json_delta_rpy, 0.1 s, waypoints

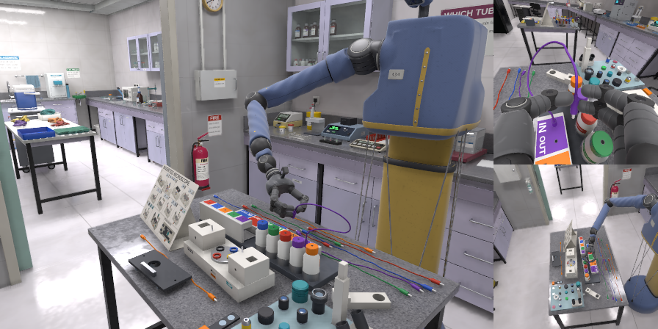R 740 -145 205, 39 81 -44, 91 -42 3, 8, tips 0 -15 157, 15 17 158, -15 13 161. Base. Camera 1671 472 690, -71 -65 -27, -67 74 -1

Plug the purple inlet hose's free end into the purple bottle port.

{"arm": {"position": {"x": 22.2, "y": 18.1, "z": 2.1}, "rotation": {"roll": 9.6, "pitch": -5.3, "yaw": -21.2}, "grip": 0.00, "thumb": {"thumb_x": 0.0, "thumb_y": 4.1, "thumb_z": -2.6}, "index": {"index_x": 0.0, "index_y": 0.6, "index_z": 0.1}, "middle": {"middle_x": 0.0, "middle_y": -7.8, "middle_z": -3.5}}, "base": {"forward": -0.1, "left": 0.0, "turn_left": 0.0}}
